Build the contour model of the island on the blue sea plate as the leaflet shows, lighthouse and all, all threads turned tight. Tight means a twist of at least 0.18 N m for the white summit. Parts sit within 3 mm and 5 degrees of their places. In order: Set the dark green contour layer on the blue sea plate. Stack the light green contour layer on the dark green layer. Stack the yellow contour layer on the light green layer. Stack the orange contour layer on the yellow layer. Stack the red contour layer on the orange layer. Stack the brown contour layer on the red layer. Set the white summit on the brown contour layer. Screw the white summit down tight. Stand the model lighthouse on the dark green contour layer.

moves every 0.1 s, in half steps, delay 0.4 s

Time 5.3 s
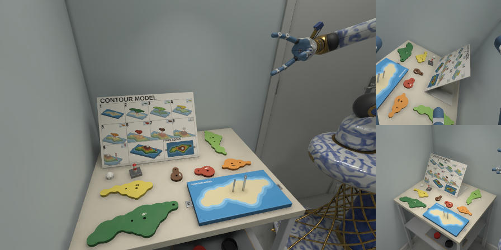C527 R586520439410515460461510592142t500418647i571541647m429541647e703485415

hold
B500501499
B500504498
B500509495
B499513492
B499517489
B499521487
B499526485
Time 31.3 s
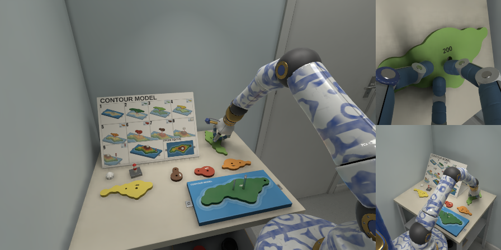C527 R539624458477587544556475579016t500484646i514508646m488508646e568517368

R539504482
R527504488m494501502
R514504493
Rm493502503
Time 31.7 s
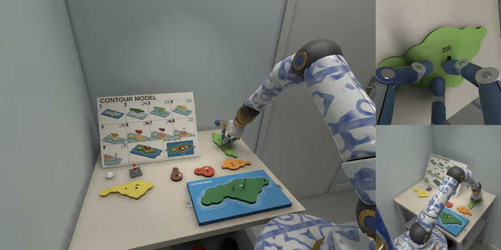C527 R550623453477587544556475579016t500483646i514508646m487508646e577513366

hold
Rm492502503
R500502500t500495501i503502500m489504503
R500486500498502500500t500488501i508505500m483508503
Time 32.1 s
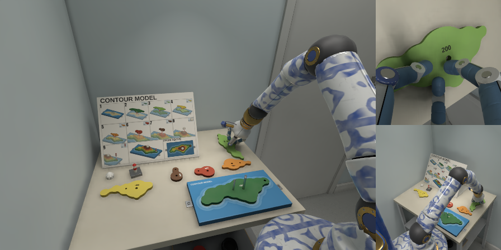C527 R554623451477587544556475579017t500483647i514508646m487508646e580512366

R502472500496504500500t500481500i512507500m476512502
R500478504488512501500t500481499i515509500m478512499
R498492508478522501500t500485499i516509500m488508498
R495502514468534500500t500487500i516509500m491506499
R495504518462546498500t500486500i516509500m491507500
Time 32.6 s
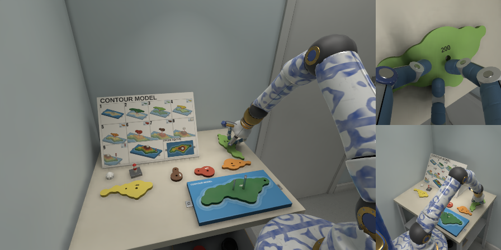C527 R554622451477587543557476579033t500475647i519511646m477512648e578510364

R495506520460552496500t500484500i516510500m488508500
R495506520460552492500t500488500i512507500m490506500
R497508516465548490500t500493500
R495508514471542490500
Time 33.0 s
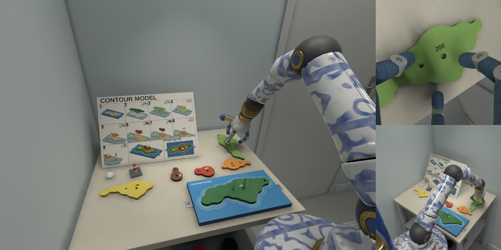C527 R554620452483594530572490569074t500455647i537521647m460522647e565516367

R497504510479530491500
R500502506486520493500
hold
hold
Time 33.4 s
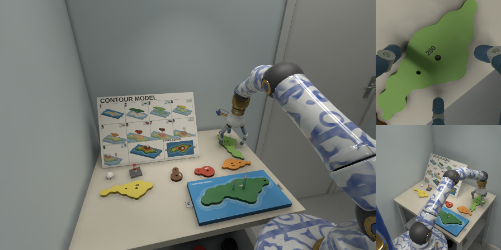C527 R554621455495599510590500543101t500441647i550529647m449529647e558530373

hold
hold
R492498504500498500500
R484498507500496500500
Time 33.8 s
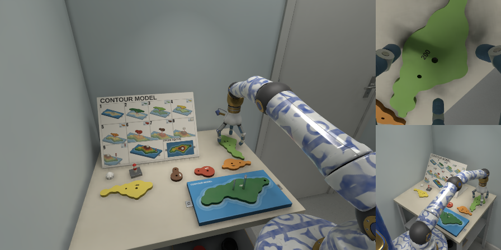C527 R554622456501600499596500528103t500440647i551530647m449529647e559541377

R488508505
R496520502
R498522502
R500520500
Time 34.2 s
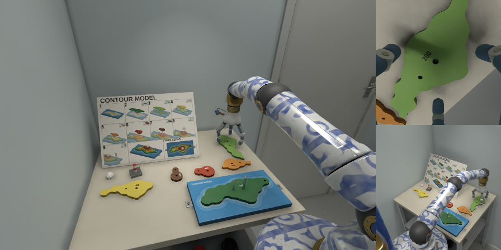C527 R552622457501600499596500529103t500440647i551530647m449529647e559543378

R500512500
hold
hold
Rt500505500i498498500m502499500
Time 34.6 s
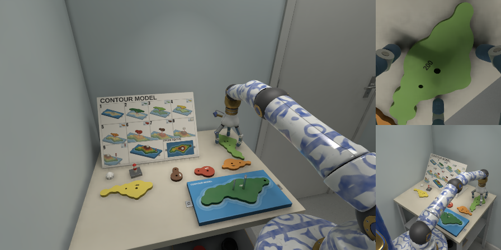C527 R551626457501600499596500530103t500440647i551530647m449529647e559546379

Rt500507500i496497500m504498500
hold
Rt500502500i495497500m504498500
Ri495497500m504498500
Ri495497500m504498500
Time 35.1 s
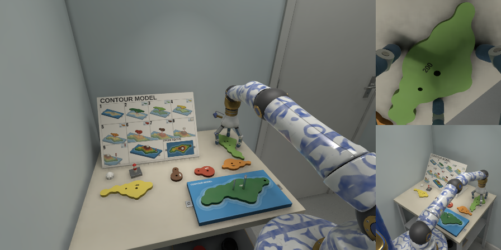C527 R551626458501600499596499530101t500443647i551529646m448530647e558546379

Rt500501500i495497500m504497500
Rt500502500i495497500m504497500
Rt500503500m505497500
Ri495497500m505497500
Rt500511499i485491498m515491498
Rt500519497i475486495m525486495
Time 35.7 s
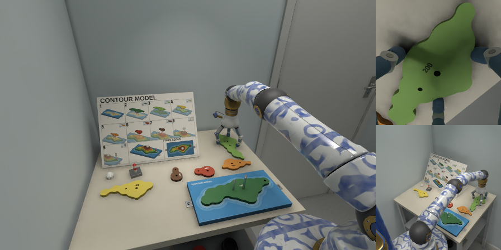C527 R551626458501600499596499530089t500447647i545526646m454527646e558546379

Rt500522497i474485494m526485495
Ri476485494m524485495
Rm523484495
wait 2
R500478496
R501456490500502502500
R500442466500514500500
R500440438500528500500i477484494m523483495
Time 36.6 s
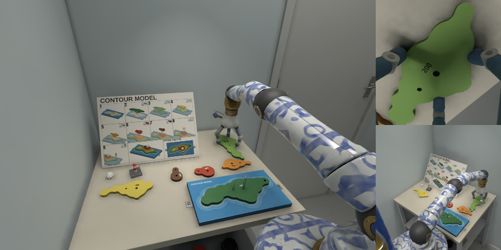C527 R551626458501600500596499530084t500448647i541524646m457526646e558546379

R501434410500542500500
R502432392500552500500
R503438388498558500500
R501444390496562500500
